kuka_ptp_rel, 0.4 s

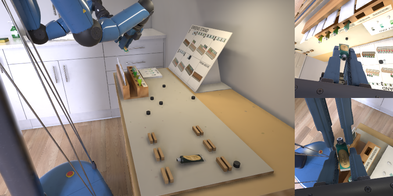R joints -17 18 90 42 -106 100, 472 55 201, -22 60 -77, 94 34 0, 25. L joints 1 0 119 39 -101 -58, 460 87 230, 22 -61 -76, 94 34 0, 19. Torso joints 778. Base. Camera -3 -861 387, 50 75 -43, 83 -56 -3

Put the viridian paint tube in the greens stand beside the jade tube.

R: GRIP(22.6)
L: PTP_REL {A1 -0.06, A2 0.09, A3 -0.13, A4 -0.01, A5 0.01, A6 0.02}
L: GRIP(0.0)
